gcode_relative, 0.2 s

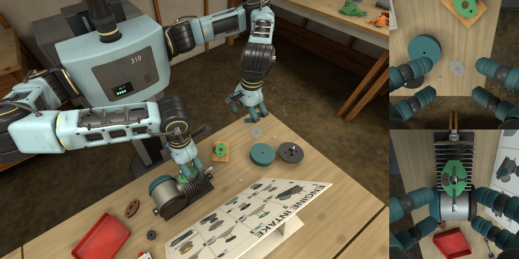R 446 6 201, 0 1 -100, 100 0 0, 37, tips 19 -27 111, 19 27 111, -19 27 111, -19 -27 111. L 409 265 215, 0 -1 -100, -100 0 0, 40, tips 18 28 112, 19 -28 112, -19 -28 112, -19 28 112. Base. Camera 706 -87 723, -54 28 -79, 54 84 -7

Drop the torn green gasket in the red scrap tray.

T1 G91 G1 X-0.3 Y-0.3 Z-13.2 A-0.7 B0.1 C0.0 S37.3
